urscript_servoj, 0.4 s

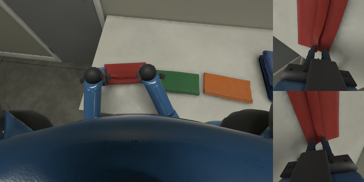R joints -32 -1 124 -12 -100 -66, 443 -43 865, 42 2 -91, 90 5 42, 26. L joints -7 -11 133 -4 -98 -82, 429 188 864, 42 2 -91, -90 -4 -42, 26. Torso joints 625. Base. Head 0 69. Camera 86 0 1525, 36 0 -93, 0 -100 0
servoj([-0.5595, -0.0196, 2.1641, -0.2133, -1.7532, -1.1441]) # right
rq_move(184) # right
servoj([-0.1250, -0.1881, 2.3285, -0.0730, -1.7066, -1.4276]) # left
rq_move(184) # left
set_torso([0.625])
set_base([0.000, 0.000, 0.0000])
set_head([-0.0017, 1.2014])

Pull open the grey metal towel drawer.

servoj([-0.5490, 0.0125, 2.1632, -0.1663, -1.8811, -1.1467]) # right
servoj([-0.1161, -0.1537, 2.3339, -0.0514, -1.8499, -1.4321]) # left
set_base([0.000, 0.000, 0.0004])
